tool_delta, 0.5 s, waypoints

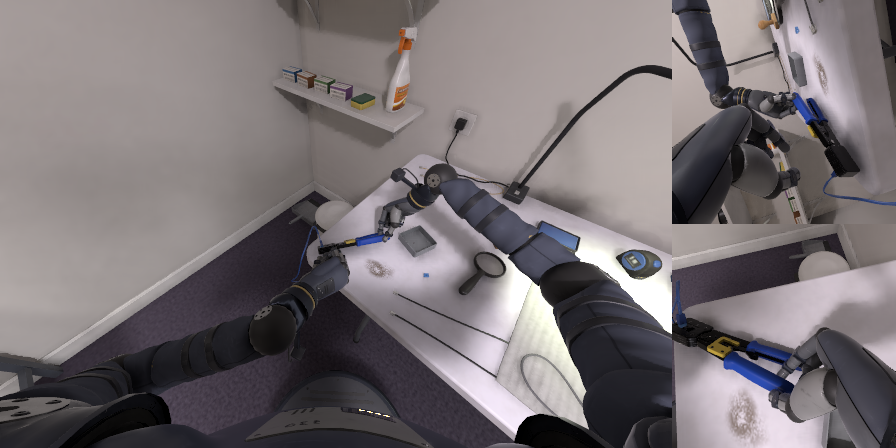R 140 528 405, -34 76 -55, -27 49 83, 6, tips 15 31 124, 16 59 125, 7 45 62, -10 43 56, -22 42 51. L -19 472 289, -12 42 90, -99 5 -16, 11, tips 15 -28 125, 15 -65 126, 6 -43 74, -10 -40 66, -21 -39 60. Base. Head 2 50. Camera 1323, 0 76 65, 100 0 0

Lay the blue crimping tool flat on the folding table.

R489492518472500483494t501511497i502489496m500500500r500499500l500500500 L500500499t500500500i500499500m500500500r500500500l500500500 B500500500
